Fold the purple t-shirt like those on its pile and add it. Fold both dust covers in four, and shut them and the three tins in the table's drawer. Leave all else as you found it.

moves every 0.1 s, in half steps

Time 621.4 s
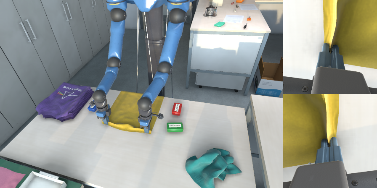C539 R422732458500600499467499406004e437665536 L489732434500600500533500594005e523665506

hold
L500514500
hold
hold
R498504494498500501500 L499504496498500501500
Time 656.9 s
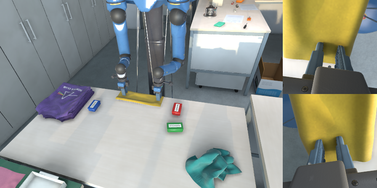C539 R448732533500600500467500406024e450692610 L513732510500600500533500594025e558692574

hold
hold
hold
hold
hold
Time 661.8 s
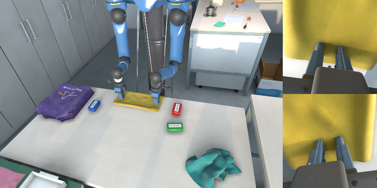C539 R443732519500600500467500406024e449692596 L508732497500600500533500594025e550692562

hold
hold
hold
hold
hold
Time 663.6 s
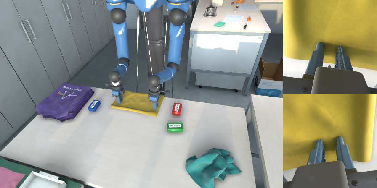C539 R440732509500600501467501406024e448692587 L505732486500600500533500594025e545692553

R487506462 L488506464
R487506462 L487506462
R488506464 L487506462
R488506464 L488506464
R486508467 L488506466
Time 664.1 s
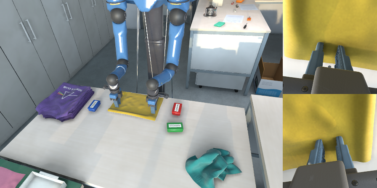C539 R437732500500600501467501406024e447690577 L502732478500600500533500594025e540690545

R487506469 L489506468
R488506470 L489506470
R490508472 L490506472
R492508477 L492506477
R492508484 L493506481
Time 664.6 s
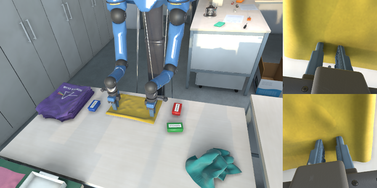C539 R434732493500600501467501406024e445688570 L499732470500600500533500594025e537688539

R495506491
hold
hold
R499494498 L499492498
R499480498500500500503 L499480498
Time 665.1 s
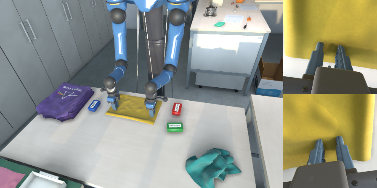C539 R434731492500600501467501406024e445687569 L499731470500600500533500594025e537687538

R499466498496500501500 L499468498499500503500
R498458501494500502508 L500460500497500503507
R494456508491500503500 L507456502491500503500
R489456512487500505505 L514456504487500505512
R485460518487500505500 L519460506485500505500
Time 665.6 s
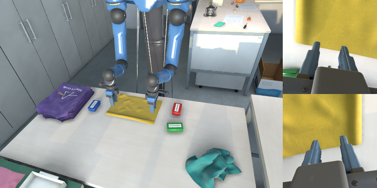C539 R432719494497600492467491406037e445688572 L501719470497600492533508594037e538688539

R480464522487500505503 L523464507487500505503
R480470522489500504500 L523470507489500504500
R483478519491500503500 L521478505491500503500
R491490510 L512488504
R497498503
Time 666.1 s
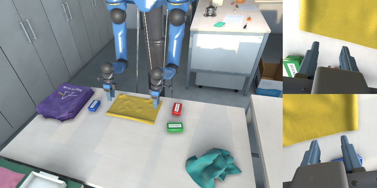C539 R428713498495598483468483407040e445690578 L506713471494599484532517593040e542690545

hold
hold
hold
hold
B500502497
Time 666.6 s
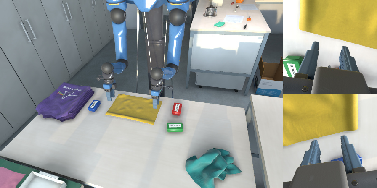C539 R428713498494599484468483407040e445690578 L505713471494599484532517593040e542690545

B499508488
L502500499 B498518476
B497527464
B497535453
B496542444
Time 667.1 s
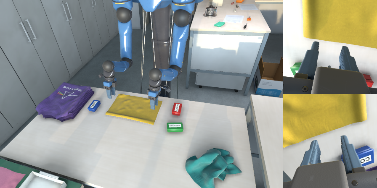C539 R428713506493599485456483412040e454690582 L502713469492599485544517588040e546690538

B496547436
B496550430
B497553427
B497554426
B497553427
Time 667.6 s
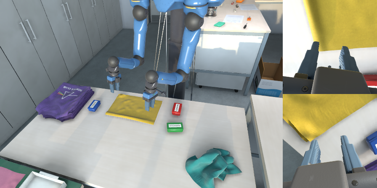C539 R433713521489599487433483427040e478690588 L493713466488599488567517573040e555690521

B497551430
B497547435
B497541442
B497534452
B497527463
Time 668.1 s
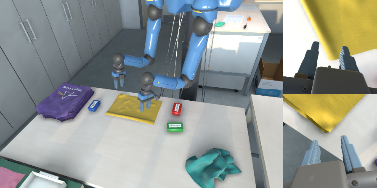C539 R439713532486599490419483444040e499690587 L486713464486599491581517556040e558690504

B498519474
B499509486
hold
hold
hold
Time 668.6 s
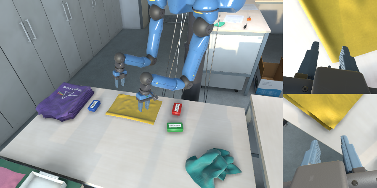C539 R440713534486599491417483447040e504690587 L484713465486599492583517553040e558690500

hold
hold
hold
hold
hold
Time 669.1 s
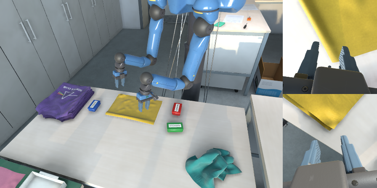C539 R440713534486599491417483447040e504690586 L485713465485599492583517553040e558690500

hold
R508504495500506500500 L491502504500506500500
R515510491501512498503 L482504503501512498503
R520514487502514497500 L476504504499514497500
R523516486500516496504 L472506506499516497504
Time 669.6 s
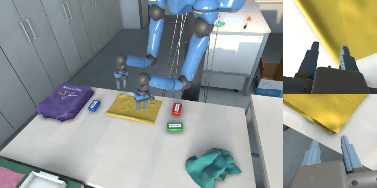C539 R444716532487599493412485454041e505690586 L480714466486599493588515545040e556689499

R526518486499518497500 L470506507500518496500
R528518482501520498500 L470506507500520496505
R531518482502522497500 L470508507500522496500
R532518480502524494504 L467510507499524497500
R533516478502524494500 L467510507499524497500
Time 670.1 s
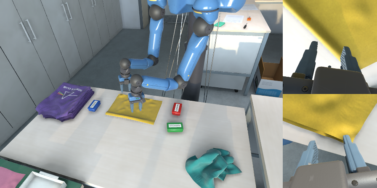C539 R451721528488599496405488472048e507690586 L472716467489599495595512528045e548687498

R535514479500526496500 L470512507500526496504
R535512479500526496500 L471512505500526496500
R536512478500526496504 L472512506500526496500
R541508474499528494500 L474512507500528496500
R544506471499528494500 L480514506500528496504
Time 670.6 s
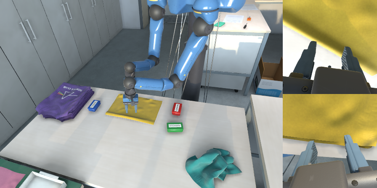C539 R461724521492600499400492497052e509690584 L464720469493600498600507503049e541683496

R545504470499526494500 L482514505500526496500
R544504471499526494500 L483514504500526496500
R539504475499526494500 L487514501500526496500
R536504478499526494504 L492514502500526496503
R528506482499526494500 L493512503500526496500
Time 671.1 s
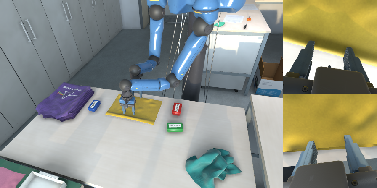C539 R473726513497600500403498525052e510690581 L460725470498600500597502475056e536681495

R517506487499522494500 L496514502500522496500
R509506494500516496500 L499514502501516498500
R504508498499508497500 L500512500500508500500
R502512501 L501512498
R501512503500500500500 L502512501
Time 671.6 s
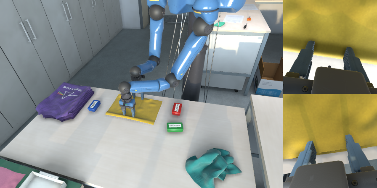C539 R475728512500600500406500535056e510690581 L459728470500600500594500465056e535680495

R500510500 L502510501500500500500
R500508500 L500508500
R500506500
L500500500
hold
hold
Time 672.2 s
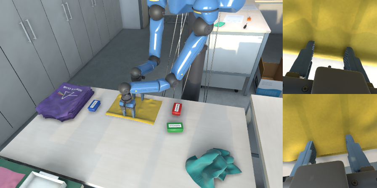C539 R475730512500600500406500535056e510690581 L459730470500600500594500465056e535680495

R500500500 L500502500
R500506500 L500506500
R500510500 L500508500
R500510500 L500508500
R500508500 L500508500
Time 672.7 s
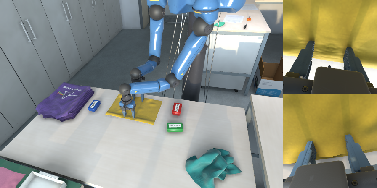C539 R475732512500600500406500535056e510690581 L459732470500600500594500465056e535681495

R500508500 L502508501
R500510500 L502510501
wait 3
R500508500
hold
R500508500500500500492 L500510500501500498492
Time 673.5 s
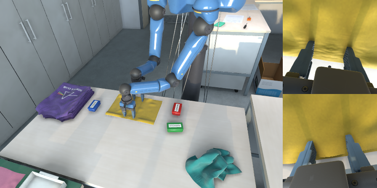C539 R475732512500600500406500535056e510690581 L459732470500600500594500465056e535680495

hold
R500510500500500500492
hold
R500508500
hold
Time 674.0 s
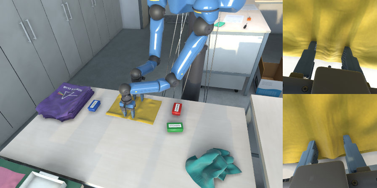C539 R475732512500600500406500535048e510690581 L459732470500600500594500465048e535680495

R500510500500500500495 L502510501500500500495
hold
hold
R499508502
R499508502500500500493 L502512501501500498493
hold
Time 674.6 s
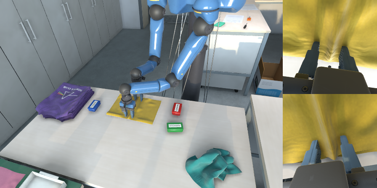C539 R475732512500600500406500535037e510690581 L459732470500600499594500465038e535680495

R500510500
L500510500
R499510502500500500494 L501510498501500498494
hold
hold
hold
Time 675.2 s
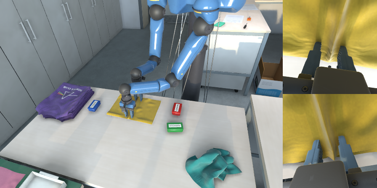C539 R475732512500600499406500535032e511690582 L459732470500600500594500465032e535680495

R499508502503502499494 L502510501500500500494
R499510502
R500510500500500500500
hold
R499510502500500500494 L500512500501500498493
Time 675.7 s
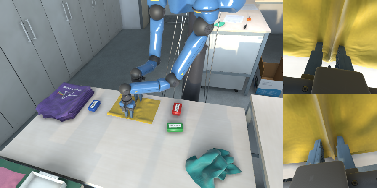C539 R475732512500600500406500535026e510690581 L459732470499600499594500465027e535680495

hold
L503510499
hold
R500510500500500500493 L500510500501500498494
hold
hold
